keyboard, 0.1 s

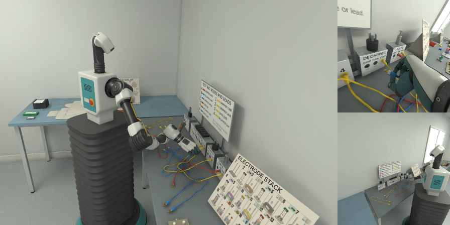R 202 761 1206, 44 89 14, 67 -22 -71, 1, tips 20 36 105, 18 57 107, 6 45 62, -10 43 56, -22 42 51. Base. Camera 846, 1 37 93, 100 -4 0

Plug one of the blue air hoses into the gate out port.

> d7 f3 s21 k1 e6 l2 x1
